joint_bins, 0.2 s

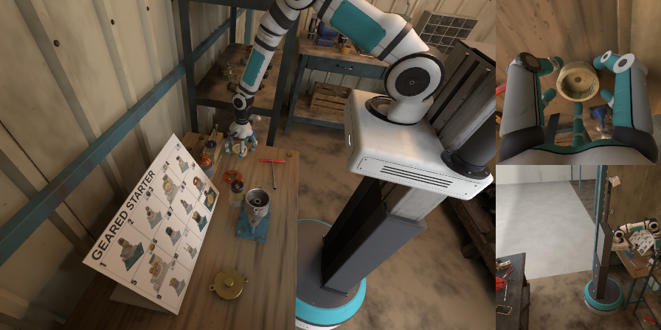R joints 15 61 102 -1 17 51, 529 -128 809, 0 0 -100, 42 -91 0, 84, tips 0 -50 147, 48 -15 147, 30 40 146, -29 40 147, -47 -16 147. Torso joints 832. Camera 325 665 1498, 14 -70 -70, -96 -27 8

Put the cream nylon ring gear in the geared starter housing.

128 128 128 128 128 128 121 128 132 128 124 129 128 126 125 128 131 124 128 132 129 128 128
